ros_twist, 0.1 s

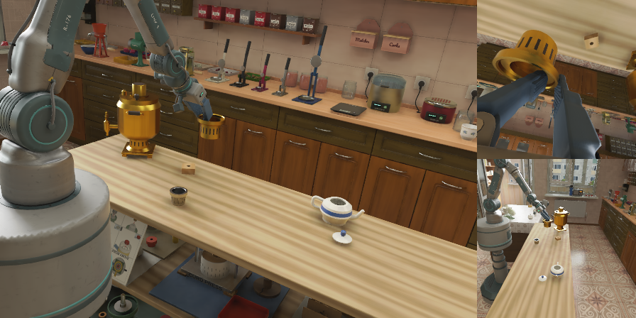R 584 -113 272, 65 -14 -75, 19 98 -1, 16. Base. Camera -547 -708 660, 86 34 -39, 40 -91 9

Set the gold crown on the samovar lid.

twist: {linear: {x: 0.072, y: 0.227, z: 0.067}, angular: {x: -0.01, y: 0.02, z: 0.41}}
gripper: {position: 0.000}
cmd_vel: {linear: {x: 0.000, y: 0.000}, angular: {z: 0.00}}
